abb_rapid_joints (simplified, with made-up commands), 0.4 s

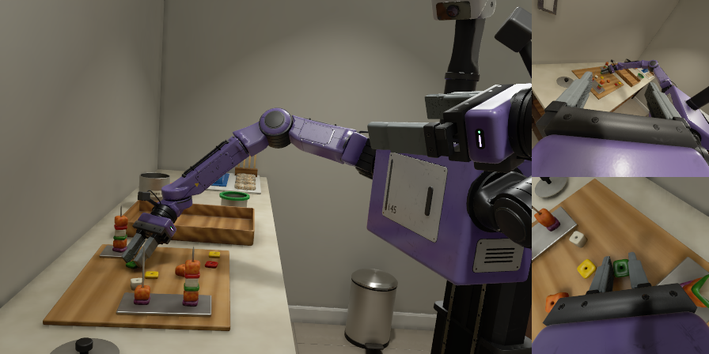R joints 110 43 23 70 38 -37 84, 668 -331 39, 55 55 -64, 71 -71 0, 30. L joints 152 104 64 104 131 91 -58, 401 359 459, 34 -94 -9, -88 -35 33, 94. Torso joints 760. Base. Camera 711 815 481, -30 -94 -19, -95 29 8
T_ROB_R: MoveAbsJ [109.8,42.8,22.6,70.1,38.3,-37.4,84.1], v10, fine, tool0;
T_ROB_R: g_MoveTo 29.6;
T_ROB_L: MoveAbsJ [152.0,104.0,64.0,104.2,130.6,90.8,-57.5], v10, fine, tool0;
T_ROB_L: g_MoveTo 94.0;
Set_torso [759.6];
Set_base [0.0,0.0,0.0];

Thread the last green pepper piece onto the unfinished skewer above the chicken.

T_ROB_R: MoveAbsJ [119.7,37.7,19.6,73.1,35.6,-46.5,92.4], v200, fine, tool0;
T_ROB_R: g_MoveTo 25.9;
T_ROB_L: MoveAbsJ [152.0,103.9,63.9,104.1,130.7,90.8,-57.6], v10, fine, tool0;
